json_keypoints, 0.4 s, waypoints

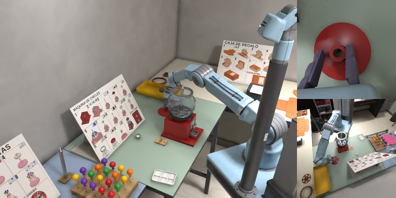R 661 199 27, -40 51 -76, 79 62 0, 39. Base. Camera -616 843 918, 80 -33 -50, -38 -92 0
{"arm": {"points": [708.9, 138.3, 118.7, 637.3, 180.8, 27.4, 683.9, 217.4, 27.1]}, "base": [0.0, 0.0, 0.000]}

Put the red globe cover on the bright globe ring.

{"arm": {"points": [708.9, 137.8, 118.7, 652.7, 192.9, 27.6, 668.6, 205.3, 27.4]}}
